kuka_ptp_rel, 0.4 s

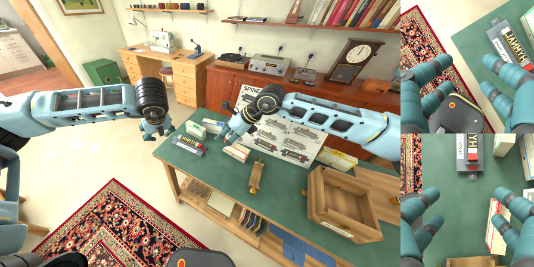R joints 97 42 -93 103 -83 62 -95, 515 -55 188, 21 43 -88, 90 -43 0, 60, tips 19 -38 131, 19 38 131, -19 38 131, -19 -38 131. L joints 105 48 -94 121 -105 98 14, 476 195 221, 39 26 -88, 55 -84 0, 32, tips 19 24 131, 19 -24 131, -19 -24 131, -19 24 131. Torso joints 663. Base. Head 5 45. Camera 134 7 570, 71 7 -71, 9 -100 0

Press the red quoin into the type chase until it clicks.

R: PTP_REL {A1 0.02, A2 0.08, A3 0.00, A4 0.11, A5 -0.01, A6 -0.01, A7 0.03}
R: GRIP(60.0)
L: PTP_REL {A1 0.03, A2 -0.01, A3 0.01, A4 0.07, A5 0.02, A6 0.04, A7 0.07}
L: GRIP(31.6)
